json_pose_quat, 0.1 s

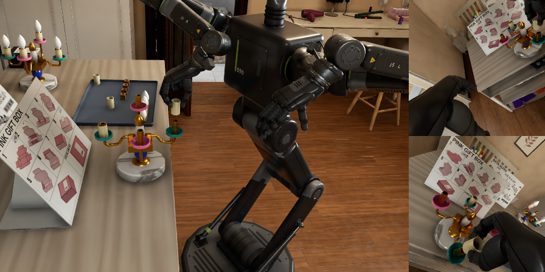R 323 -27 1103, 3 -2 -100, 84 -54 4, 21, tips 14 28 124, 23 64 125, 6 65 125, -10 43 56, -22 42 51. L 236 341 1183, 1 0 -100, -94 34 -1, 96, tips 15 12 123, 21 -106 124, 4 -106 125, -13 -107 122, -28 -104 102. Base. Camera 857 911 1652, -48 -70 -52, -84 54 5
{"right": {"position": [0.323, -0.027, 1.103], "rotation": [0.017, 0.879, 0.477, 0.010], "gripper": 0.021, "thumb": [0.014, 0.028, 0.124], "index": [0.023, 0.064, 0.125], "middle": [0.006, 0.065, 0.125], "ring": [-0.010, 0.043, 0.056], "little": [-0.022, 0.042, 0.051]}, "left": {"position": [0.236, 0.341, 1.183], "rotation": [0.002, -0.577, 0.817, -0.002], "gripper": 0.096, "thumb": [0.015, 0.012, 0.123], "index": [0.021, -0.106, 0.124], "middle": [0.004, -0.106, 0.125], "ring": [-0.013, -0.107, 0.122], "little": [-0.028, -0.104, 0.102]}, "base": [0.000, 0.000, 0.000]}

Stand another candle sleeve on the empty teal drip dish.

{"right": {"position": [0.322, -0.028, 1.099], "gripper": 0.006, "thumb": [0.014, 0.038, 0.122], "index": [0.023, 0.059, 0.124], "middle": [0.006, 0.060, 0.123], "ring": [-0.010, 0.043, 0.055]}}
